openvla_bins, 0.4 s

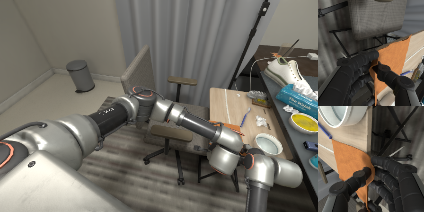R 386 222 685, 5 9 99, -6 99 -9, 0, tips 0 -8 146, 23 10 145, 0 8 149, -23 -4 145. L 264 203 706, 23 12 97, 27 -96 5, 0, tips 0 11 146, 23 4 145, 0 -6 149, -23 0 145. Base. Head 28 45. Camera 1313, 0 -71 -71

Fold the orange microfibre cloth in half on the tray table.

131 98 118 103 125 132 0 128 128 128 128 128 128 128 128 128 128 128 128 131 100 117 103 124 131 0 128 128 128 128 128 128 128 128 128 128 128 128 128 128 128 128 128
